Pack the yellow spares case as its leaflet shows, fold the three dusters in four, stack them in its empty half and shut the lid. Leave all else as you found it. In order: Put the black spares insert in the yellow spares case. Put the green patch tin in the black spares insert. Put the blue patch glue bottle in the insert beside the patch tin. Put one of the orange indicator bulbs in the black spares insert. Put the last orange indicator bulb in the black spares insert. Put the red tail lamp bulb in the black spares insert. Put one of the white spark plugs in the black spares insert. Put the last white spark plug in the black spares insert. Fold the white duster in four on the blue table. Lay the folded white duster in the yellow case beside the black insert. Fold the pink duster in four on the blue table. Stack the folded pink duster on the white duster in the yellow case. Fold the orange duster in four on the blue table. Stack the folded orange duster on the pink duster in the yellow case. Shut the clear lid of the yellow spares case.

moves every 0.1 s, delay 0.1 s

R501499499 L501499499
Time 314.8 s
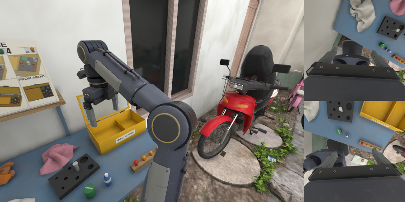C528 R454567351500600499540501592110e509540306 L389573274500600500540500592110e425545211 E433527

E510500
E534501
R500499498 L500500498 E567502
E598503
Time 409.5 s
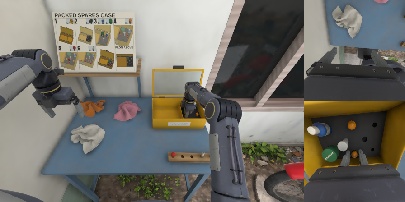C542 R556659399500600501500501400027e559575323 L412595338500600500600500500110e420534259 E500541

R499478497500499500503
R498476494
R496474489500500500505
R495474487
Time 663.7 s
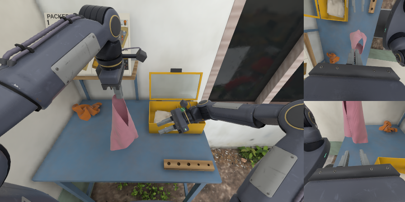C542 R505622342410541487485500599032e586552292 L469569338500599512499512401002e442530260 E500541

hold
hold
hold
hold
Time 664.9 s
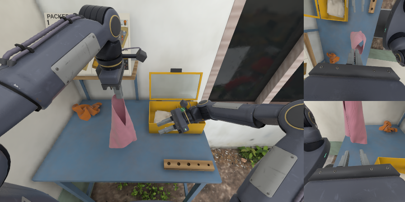C542 R505622342410541487485500599032e586552292 L469569338500599512499512401002e442530260 E500541

hold
hold
hold
hold
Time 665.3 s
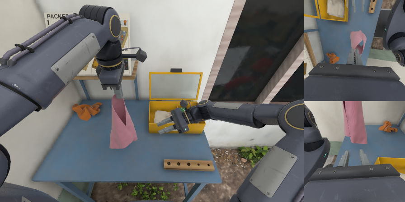C542 R505622342410541487485500599032e586552292 L469569338500599512499512401002e442530260 E500541

hold
hold
hold
hold
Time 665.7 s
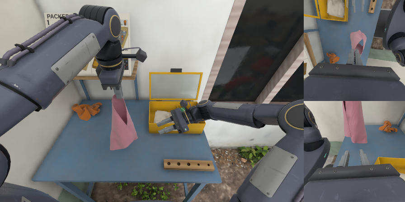C542 R505622342410541487485500599032e586552292 L469569338500599512499512401002e442530260 E500541

hold
hold
hold
hold
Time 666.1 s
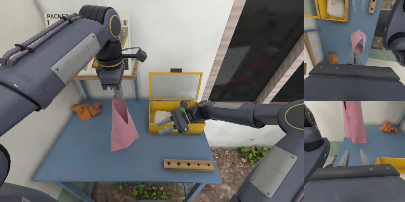C542 R505622342410541487485500599032e586552292 L469569338500599512499512401002e442530260 E500541

hold
hold
hold
hold
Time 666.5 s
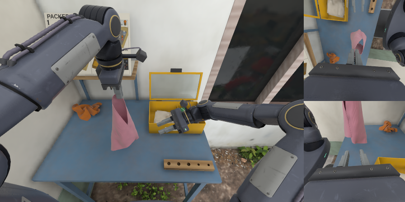C542 R505622342410541487485500599032e586552292 L469569338500599512499512401002e442530260 E500541

hold
hold
hold
hold
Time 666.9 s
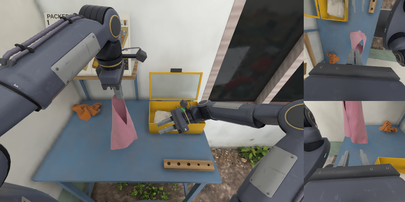C542 R505622342410541487485500599032e586552292 L469569338500599512499512401002e442530260 E500541

hold
hold
hold
hold
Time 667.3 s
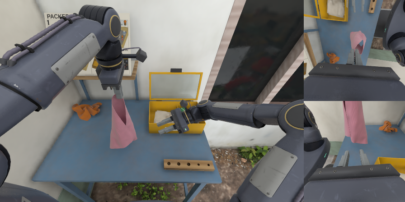C542 R505622342410541487485500599032e586552292 L469569338500599512499512401002e442530260 E500541

hold
hold
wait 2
L499499498499498499500
L499499498497496497500
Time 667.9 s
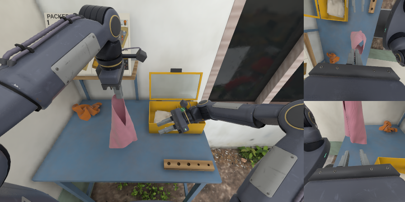C542 R505622342410541487485500599032e586552292 L469569338500599511500511401002e442530260 E500541

L499500499495493496500
L499500499494490495500
L499499499493489495500
L499499499493489495500
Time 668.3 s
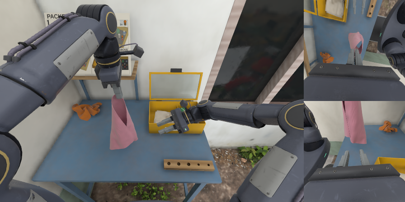C542 R505622342410541487485500599032e586552292 L468569338506600503514502401002e444530263 E500541

L499500499493489495500
L499500498493489495500
L499499499492488494500
L499499499492488494500
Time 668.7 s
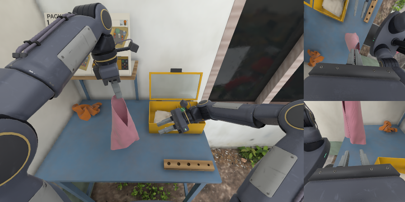C542 R505622342410541487485500599032e586552292 L468569338514599494531489406002e446531267 E500541

L499500499492488494500
L499500498492487494500
L498499498492487494500
L498499499492487494500
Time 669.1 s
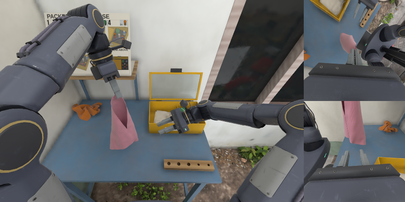C542 R505622342410541487485500599032e586552292 L468569338525596485547475416002e446531271 E500541

L499500499492488494500
L499500499491488494500
L499499498491488494500
L499499499492487494500
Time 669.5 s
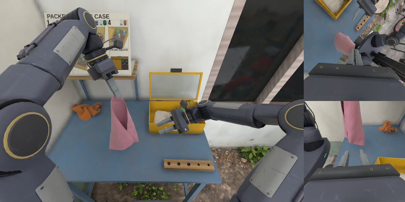C542 R505622342410541487485500599032e586552292 L468569338537590479559459430002e445532274 E500541

L499500499492487494500e500501503
L499500499492487494500
L499499498493488495500
L499499498493489495500
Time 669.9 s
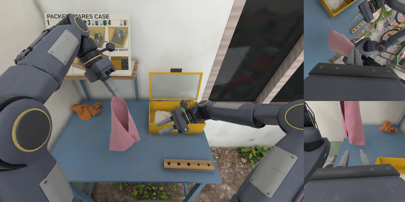C542 R505622342410541487485500599032e586552292 L467569338549584477567447448002e444533274 E500541

L499499498493489495500
L499500499493489495500
L499500499493489494500
L499499499493490495500
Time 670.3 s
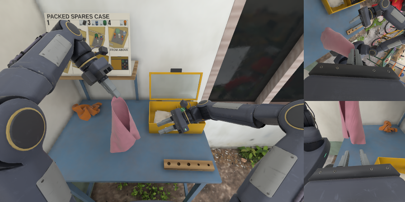C542 R505622342410541487485500599032e586552292 L467570338559577477569437466002e442533274 E500541

L499499499495492496500
L499499499497494497500
hold
L500500499499499500500
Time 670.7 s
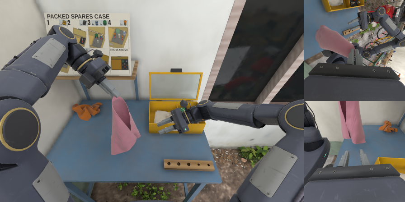C542 R505622342410541487485500599032e586552292 L467569338565573478569432476002e441532273 E500541

L500500499
hold
hold
hold
hold
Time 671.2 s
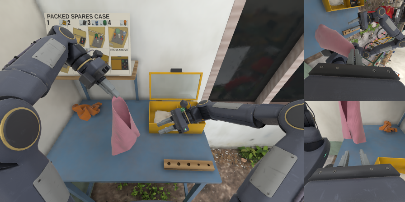C542 R505622342410541487485500599032e586552292 L467569338564573478569432476002e441532274 E500541

hold
hold
hold
hold
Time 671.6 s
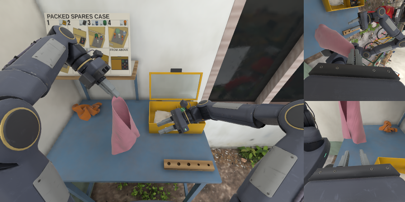C542 R505622342410541487485500599032e586552292 L467569338564573478569432476002e441532274 E500541

hold
hold
hold
hold
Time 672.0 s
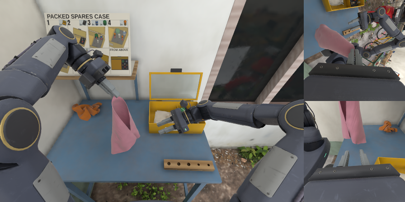C542 R505622342410541487485500599032e586552292 L467570338564573478569432476002e441532274 E500541

hold
hold
hold
hold
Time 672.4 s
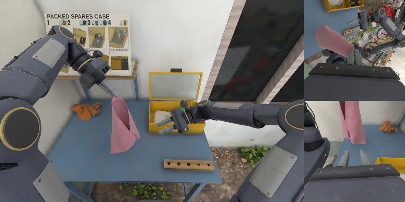C542 R505622342410541487485500599032e586552292 L467569338564573478569432476002e441532274 E500541

hold
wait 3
R496500497
R491500494500499500500
R485500490
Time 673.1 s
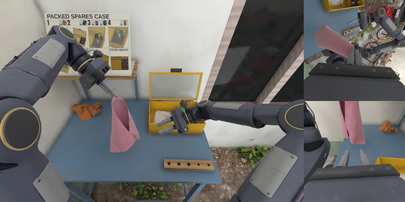C542 R504622341410541487485500599032e585552292 L467569338564573478569432476002e441532274 E500541

R482500488500498500497
R481501488
R480501488500498500500
R480500487
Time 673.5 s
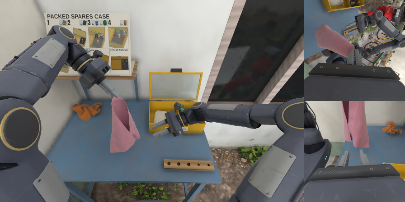C542 R496623336410541484483500599032e583551294 L467569338564573478569432476002e441532274 E500541

R481500488500498500497
R480500487
R481501488500498500500
R485500490e492499504
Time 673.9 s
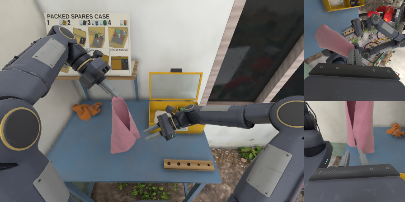C542 R487623331411541481480501598029e581552296 L467570338564573478569432476002e441532274 E500541

R491500494
R496499496
R499499498
hold
